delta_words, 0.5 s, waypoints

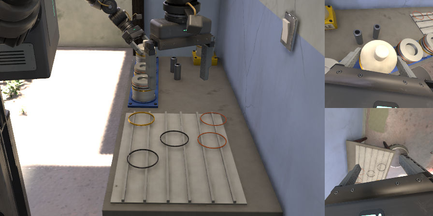R 39 291 670, 0 100 0, -90 0 -43, 110. L -70 572 1671, 67 65 -36, -47 0 -88, 97. Base. Camera 700, 1 47 88, 100 -2 0

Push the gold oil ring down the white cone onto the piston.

R right 1 away 1 tipaway 0 L left 2 down 49 away 1 tipleft 1 open 2 B500500500
